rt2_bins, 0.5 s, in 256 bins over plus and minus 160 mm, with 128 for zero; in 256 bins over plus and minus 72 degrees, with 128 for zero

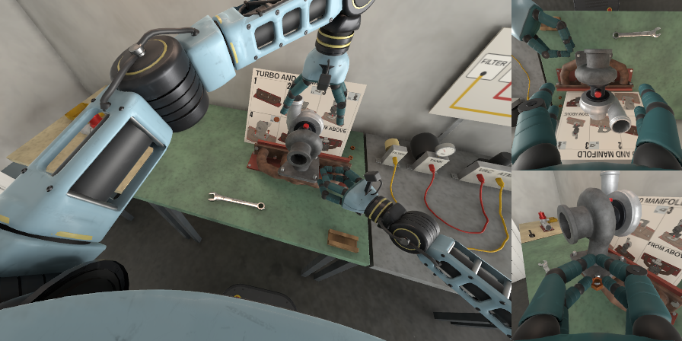R 458 -119 193, 66 71 -24, 73 -68 -1, 0, tips 19 -8 130, 19 5 130, -19 15 131, -19 -14 131. L 530 -45 348, 1 1 -100, 9 100 1, 112, tips 19 66 131, 19 -66 131, -19 -66 131, -19 66 131. Base. Head 11 54. Camera 125 12 633, 57 12 -81, 20 -98 0

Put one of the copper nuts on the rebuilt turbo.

0 143 143 123 127 128 128 255 128 128 128 128 128 128 128 128 128 128 128 128 128 128 128 128 128 128 0 128 128 128 128 128 128 128 128 128 128 128 128 128 128 128 128 128
